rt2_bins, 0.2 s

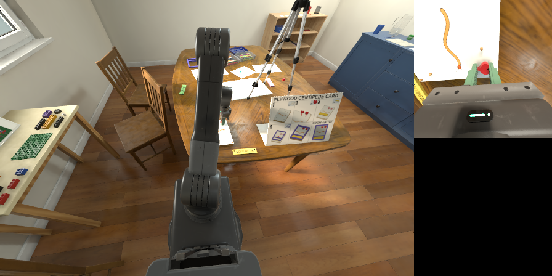R 571 -163 42, 0 0 -100, 100 8 0, 25. Base. Camera -93 -6 725, 61 -5 -79, -8 -100 0

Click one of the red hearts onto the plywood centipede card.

0 128 128 131 128 128 128 255 128 128 128
